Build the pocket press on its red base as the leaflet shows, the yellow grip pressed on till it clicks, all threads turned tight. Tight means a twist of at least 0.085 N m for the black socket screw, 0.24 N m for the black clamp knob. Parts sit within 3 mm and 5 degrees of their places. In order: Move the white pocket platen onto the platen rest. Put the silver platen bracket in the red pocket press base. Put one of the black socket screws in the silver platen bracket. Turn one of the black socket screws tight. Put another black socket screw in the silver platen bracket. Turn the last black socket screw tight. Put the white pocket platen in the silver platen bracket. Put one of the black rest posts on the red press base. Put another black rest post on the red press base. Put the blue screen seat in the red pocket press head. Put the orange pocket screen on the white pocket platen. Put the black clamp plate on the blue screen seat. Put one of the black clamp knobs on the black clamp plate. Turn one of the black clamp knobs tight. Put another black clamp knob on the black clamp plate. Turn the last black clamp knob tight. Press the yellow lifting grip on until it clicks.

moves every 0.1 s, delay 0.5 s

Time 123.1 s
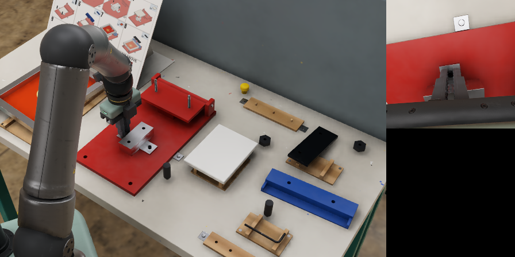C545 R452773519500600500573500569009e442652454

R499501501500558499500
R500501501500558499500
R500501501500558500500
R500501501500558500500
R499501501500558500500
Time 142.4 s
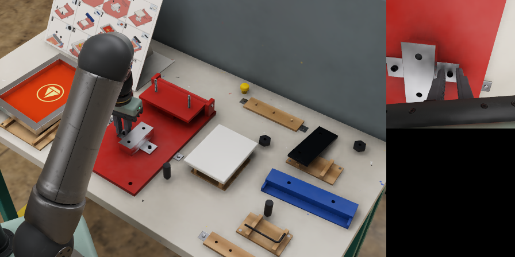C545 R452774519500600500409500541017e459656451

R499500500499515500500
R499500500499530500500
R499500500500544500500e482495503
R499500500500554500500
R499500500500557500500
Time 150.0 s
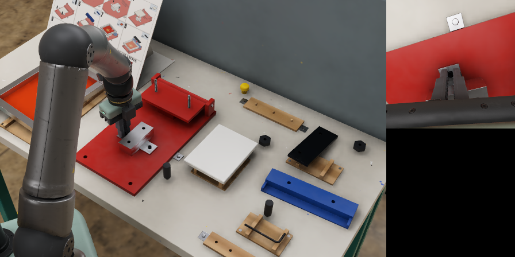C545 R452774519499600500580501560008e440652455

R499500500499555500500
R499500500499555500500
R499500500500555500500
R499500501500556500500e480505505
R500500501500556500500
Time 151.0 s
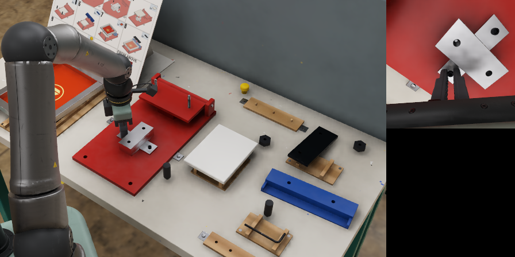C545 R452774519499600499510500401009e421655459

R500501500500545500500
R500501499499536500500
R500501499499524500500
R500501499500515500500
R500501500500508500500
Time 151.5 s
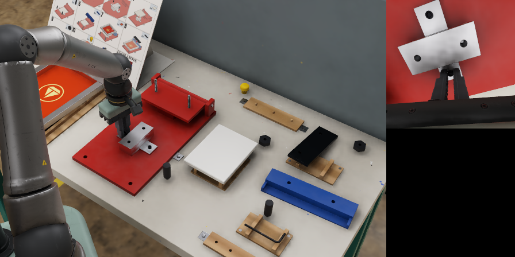C545 R452774519500600500425500434009e411658462

hold
hold
R499501500500500500510
R499501500500500500509
R500500500
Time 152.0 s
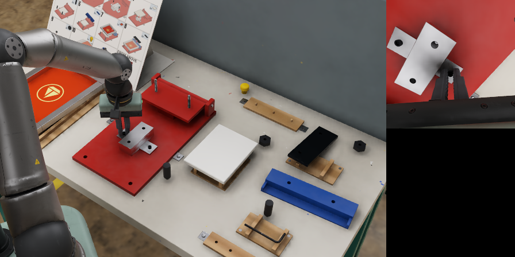C545 R452774519499600500400499497008e405661464

hold
hold
hold
hold
hold
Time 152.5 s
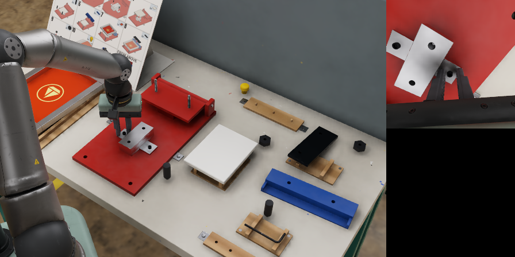C545 R452774519499600500400499499017e405662464

R500488500
R500476500
R500471499
R500474500
R500484500
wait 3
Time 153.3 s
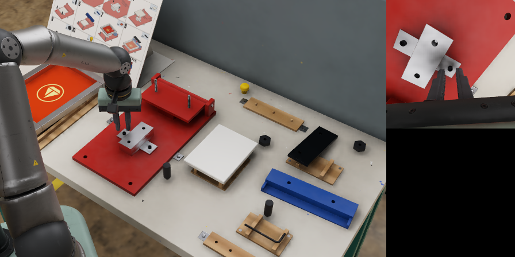C545 R452767519499600500400499499017e405659461

R501500500 B500501500
B498505500
B493512500
B487520500
B482528499
B478536499
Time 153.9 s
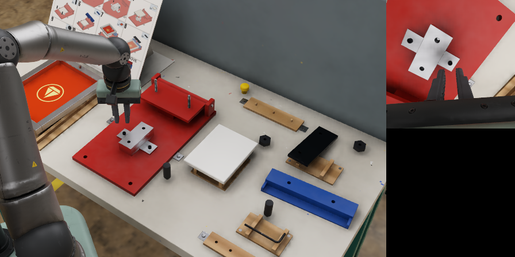C545 R452762519499600500400499499017e405656458

B474543499
B471548500
B468552500
B466554499
B465556499
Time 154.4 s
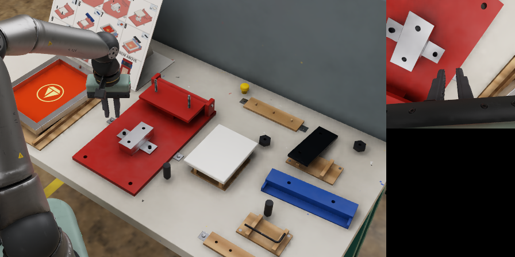C545 R443762526499600500400499499017e397656463

B465557499
B465556499
B466554499
R500500500 B468551500
B471547500
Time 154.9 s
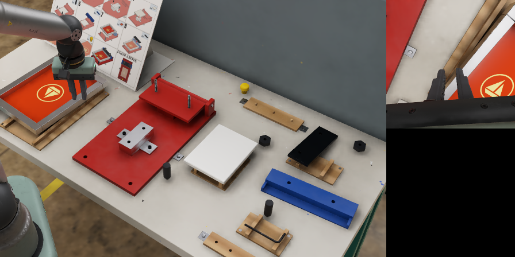C545 R419762543499600500400499500017e371656482

B475542499
B478535499
B482527500
B488519500
B493511500
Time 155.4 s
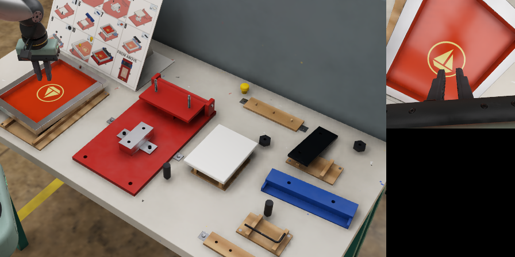C545 R388762566500600500400500500017e342657503

hold
hold
hold
hold
hold
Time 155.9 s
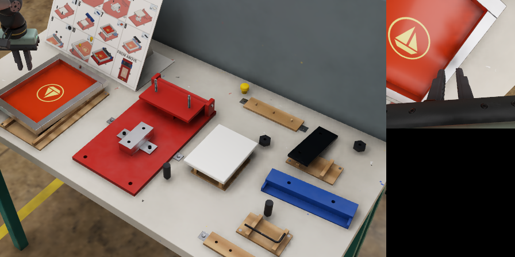C545 R373762576500600500400500500017e325657515

hold
R503492496500502501500
R509485491500504503500
R521481480500507505500
R533481469500510507500
R541485461501514510500
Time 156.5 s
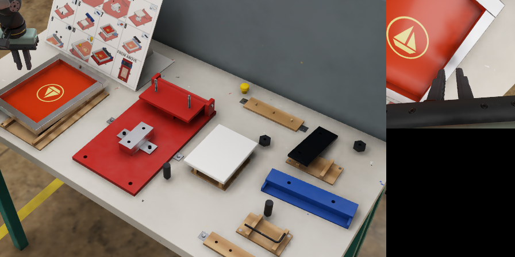C545 R372762577499600500400499500017e325657516

R543491459502516511500
R544496459503517511500
R544498459503518512508e534499499
R544498460504519513500e536502502
R543499461506520513508e539504502
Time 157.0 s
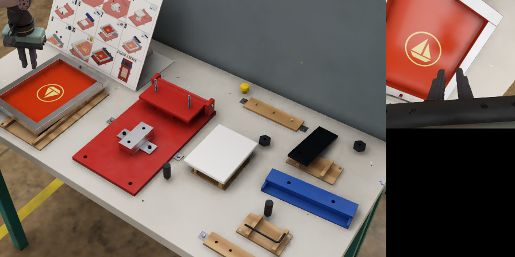C545 R379755571494600500401494508017e331651511

R543499462507521512500
R544499463508522512509
R544498464509522512500
R544498464511522511508
R544498465512522510500
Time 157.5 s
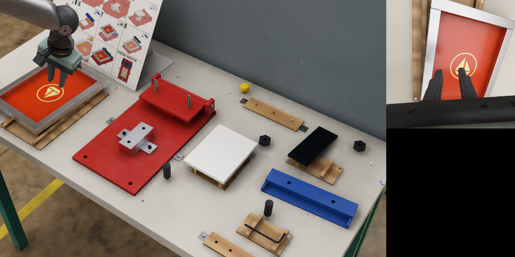C545 R405751546472595512414469541025e351648508

R545497464512522509508e547516488
R545498465512522507500e545517485
R545498465513522506508e544517480
R545497465514522505500e542517476
R546497465514521504508e539517473
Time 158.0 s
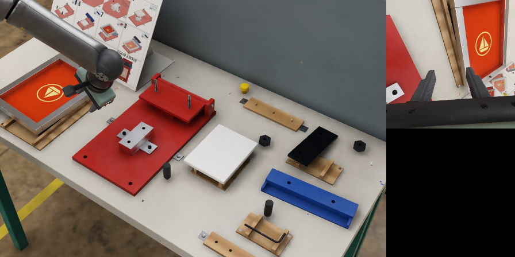C545 R427750527462584539443446562051e376653506

R546497464514521503500e537518471
R546498464514520502504e532516466
R547498463513519500500e528513459
R548499462513519499500e524511454
R548500461512519499500e523516459
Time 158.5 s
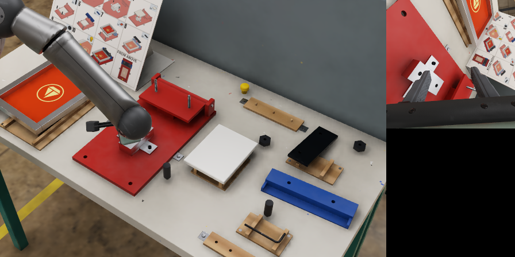C545 R455749506476563574483422561067e401662497

R548504461512518498500e523523466
R545515465511517497500e523529470
R539525471510516497500e522532474
R529530493508513497500e516528489
R519530514505510498500e511521503
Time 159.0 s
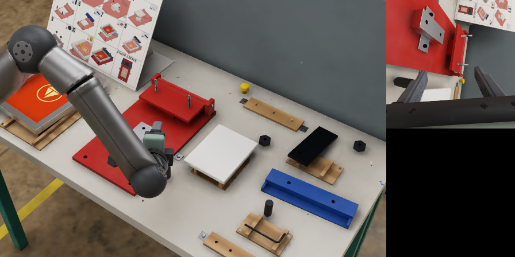C545 R481748485506540591505409540079e419671476

R512521522503506499500
R508510517502503499500
R504504509
hold
hold
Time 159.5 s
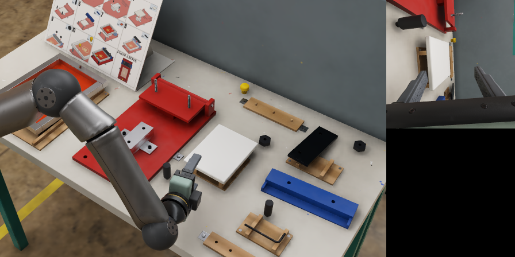C545 R502755469533522592510403520079e430686461

hold
hold
hold
hold
R500500499
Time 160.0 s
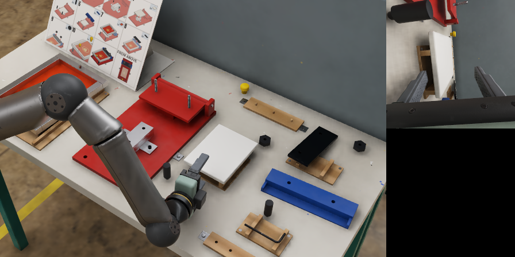C545 R507763476541517590509401514079e432690464

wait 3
R502501505
R504502510
R506503515
R508504518500500501500
R509504519
R507503516
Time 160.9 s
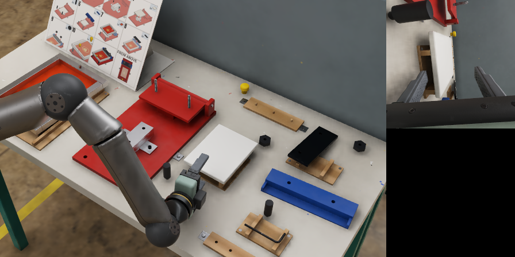C545 R507763476541517590509401515079e432690464

R505502510
R503501506
hold
R500500501
hold
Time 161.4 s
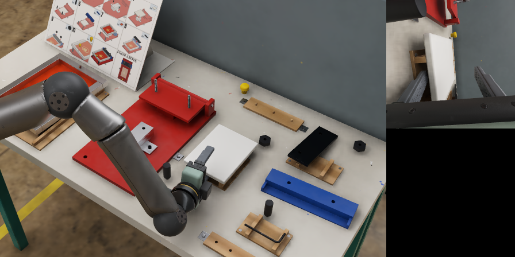C545 R511765485540517590510402515079e433691467

hold
R500500500501500500487
hold
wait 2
R500500500500500500487
hold
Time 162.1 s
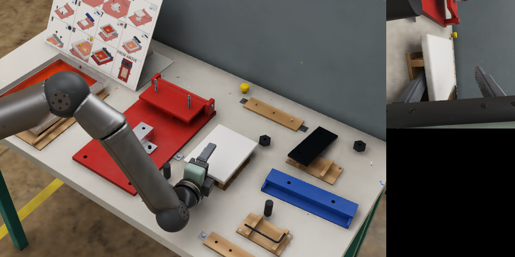C545 R512765488540517590510402515079e433692468

hold
hold
R500500500500500500487
hold
hold
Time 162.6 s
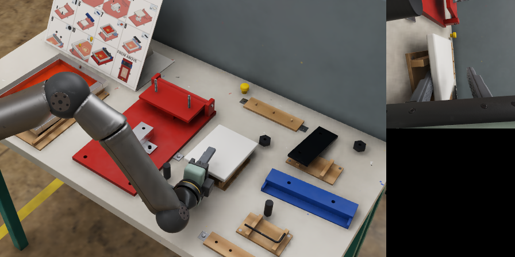C545 R512765488540517590510401514053e433692468

hold
R500499500500500500487
Re500501504
R500500500
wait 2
R500500500500500500473
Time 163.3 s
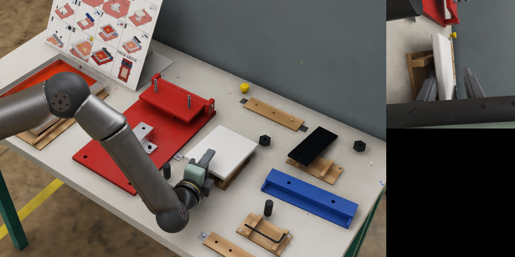C545 R512765488540517590510401514040e433692468

hold
hold
hold
hold
hold
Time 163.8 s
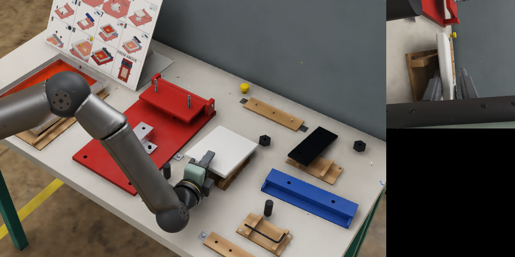C545 R512765488540517590510401514027e433692469

R499499497
R497498494
R495498489
R494497486500500500500
R493495483
R492493483
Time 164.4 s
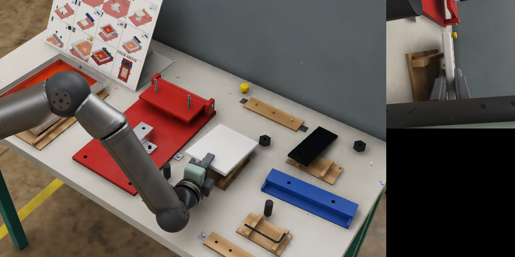C545 R512765488540517590510402514012e433692469

R492489485
R491486490
R485485500
R476485509501500499500e488479511
R464486518e483474516
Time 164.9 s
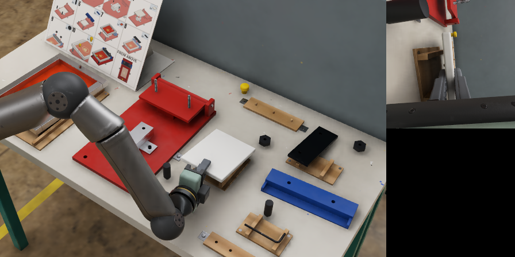C545 R509764480540518590511402515012e432690466

R454488523e479471516
R446490526502499499500e477471516
R443491528e477473515
R442494528502499499500e477475513
R442496527e479480512
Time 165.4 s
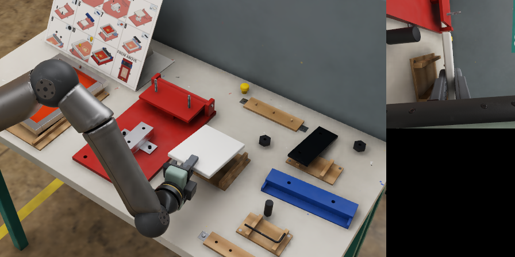C545 R499756480541517590510402514012e428682466

R448502525
R458507521501498500500
R474512513
R489513505
R497508501501500499500
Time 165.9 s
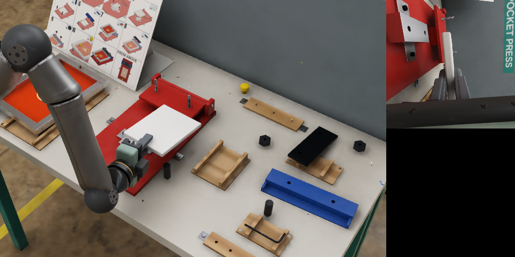C545 R469752494541515590509401512012e416667475

hold
hold
hold
R500501500
R500502500
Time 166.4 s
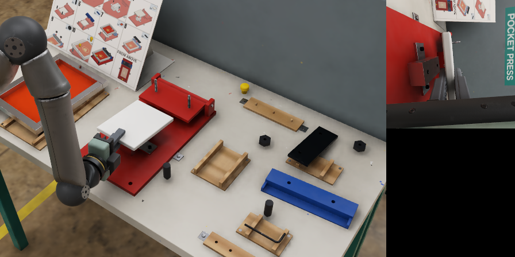C545 R454757501539514591509401511012e413665479

R500503500
R500505500
R500507500
R500508500
R500509500
R500509500
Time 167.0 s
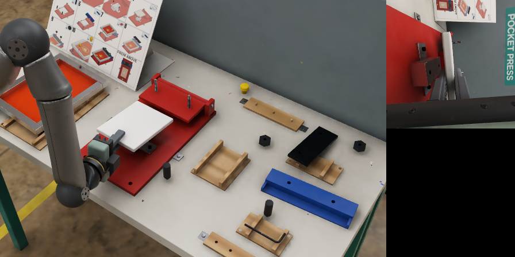C545 R453757501540513591508401511012e414666479

R500507500e505503493
R500503500e502499489
hold
R500501500500500501500
hold
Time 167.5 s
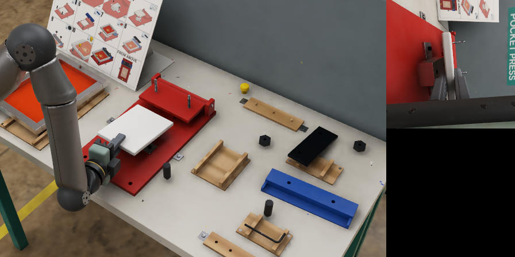C545 R453761502540513591508401511012e417669479

hold
R500501500499500501521
hold
hold
hold
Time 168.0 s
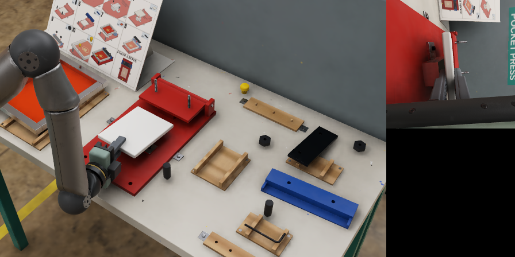C545 R453763502540512591508401510012e419671476

R500500500500500500520
hold
hold
hold
hold
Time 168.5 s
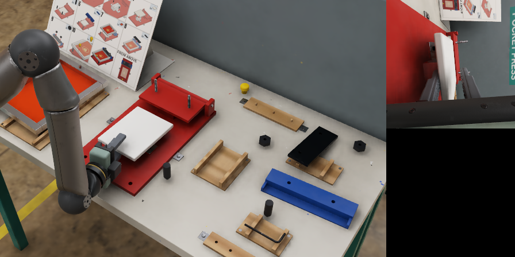C545 R453764502539513591509401511033e419671476

hold
R497498492
R493497483499499500500
R493495476499495501500
R496493474498489502500e499493474
R499494482496481502500e499494479
R501496492494475503500
R502498499493473503500
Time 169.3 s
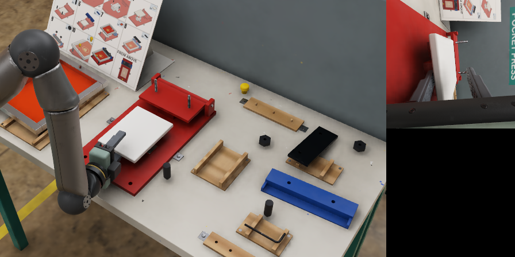C545 R453763500540513591509401511053e419670475

R501498498493473502500
R501499497492473501500e504506499
R501499497492472501500
R500498496493472500500e506507498
R500499497493472499500e506507497
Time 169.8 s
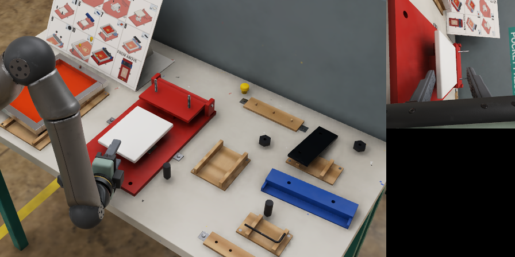C545 R451761490519519596508402517053e419668467

R501499494493472498500
R501499494493472497500e506510506
R502499495493472496500e505508504
R503499492493472496500
R503499492494471495500
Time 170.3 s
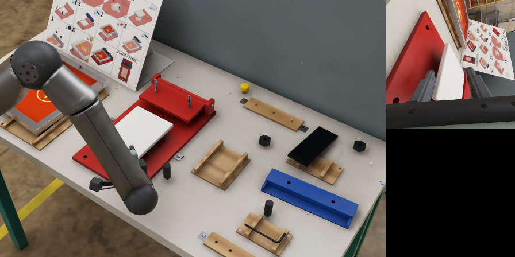C545 R452760489463534586496406535053e421672468

R503499493495470495497
R504499493495470494500
R505499493495470493500
R506499492497470492500
R507499492498470492500
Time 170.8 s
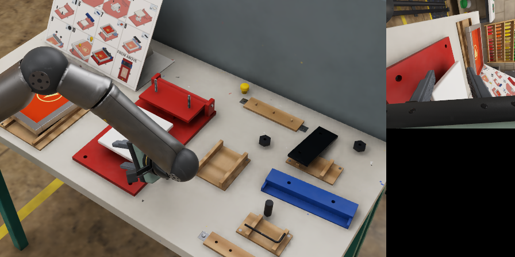C545 R453759485427547550470413538053e425677470

R508499493498469492500
R509499493499468491500
R510499493500468491500
R511499494501467491500
R512499495503466491500
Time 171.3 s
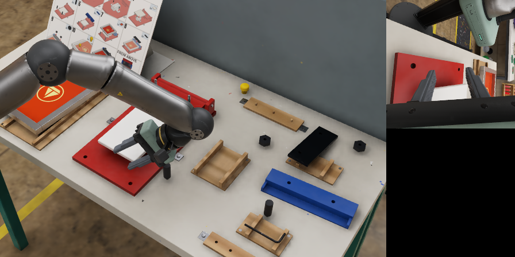C545 R456758481420559500442421519050e424679481

R513498496504466492497
R513498497505466492500
R514499498506465492500
R514498499507465493500
R514498500508464494500
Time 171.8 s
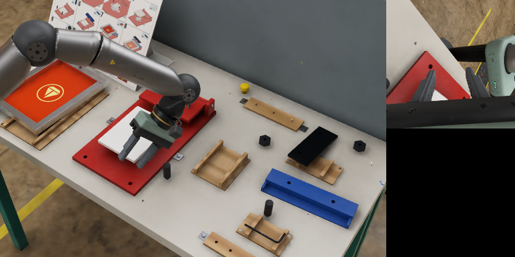C545 R460758477441570460430431484050e415672490

R514498501509463495500
R513499502510462497500
R513499503511461499500
R513498504511461500500
R513498505511460501500
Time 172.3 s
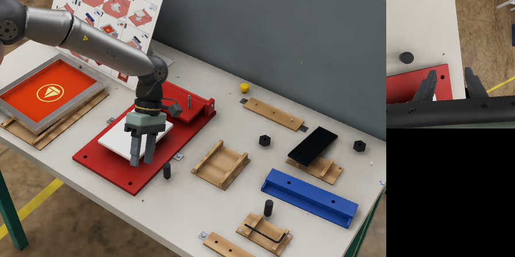C545 R468757475491582443452447431047e401658489

R512500505511460503500
R511500504510461505500
R510501504509461506500e514505449
R509502504509460508500e521512446
R509503503508458509500e526521448
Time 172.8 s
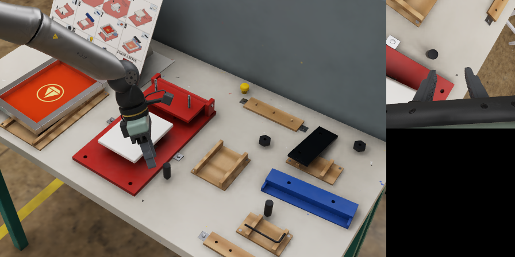C545 R475756476527590465505462408047e390647476

R507507504507461510500
R504510503505466509500
R501510503503475506500
R500510502501485504500
R499507501500493502500
